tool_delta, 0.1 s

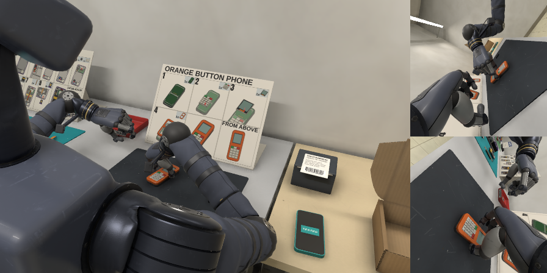R -106 559 817, 22 93 30, -80 0 60, 27, tips 14 17 124, 15 73 125, 6 45 63, -10 43 56, -22 41 51. L -228 498 903, 58 80 15, -76 46 46, 22, tips 16 -21 106, 17 -73 108, 6 -44 74, -10 -41 66, -22 -39 60. Base. Camera 575, 2 47 89, 100 -4 0

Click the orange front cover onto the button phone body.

R500499499500500500485t502520496i503480495m500500500r500500500l500500500 L500500500500500500501t500500500i500500500m500500500r500500500l500500500 B500500500
